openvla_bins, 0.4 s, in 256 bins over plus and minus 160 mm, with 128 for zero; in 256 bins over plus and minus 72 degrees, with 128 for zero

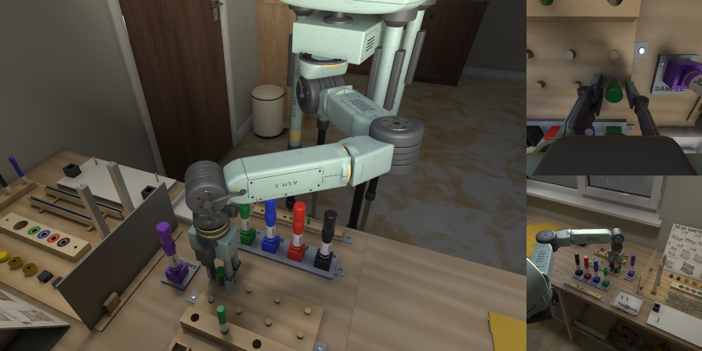R -89 213 672, 2 79 62, -92 -22 31, 37. Base. Camera 1355, -2 -78 -62

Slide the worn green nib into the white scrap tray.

132 77 103 128 128 128 38 128 128 128
